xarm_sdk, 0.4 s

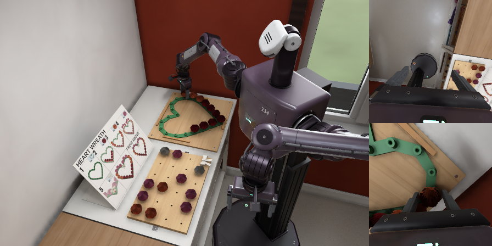R 25 -769 28, 0 0 -100, -5 -100 0, 60. L 371 253 385, 0 0 -100, 72 -70 0, 110. Base. Camera 768 614 1213, -34 -65 -67, -87 50 -4
right.set_servo_cartesian([24.6, -769.2, 27.7, -179.8, 0.2, -2.9])
right.set_gripper_position(461)
left.set_servo_cartesian([371.0, 253.2, 385.3, -179.9, 0.0, 45.7])
left.set_gripper_position(850)
base.move(0.0, 0.0, 0.0)

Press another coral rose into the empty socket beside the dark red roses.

right.set_servo_cartesian([25.3, -767.8, 41.0, -180.0, 0.1, -3.0])
left.set_servo_cartesian([371.1, 255.9, 384.8, -180.0, 0.2, 45.7])
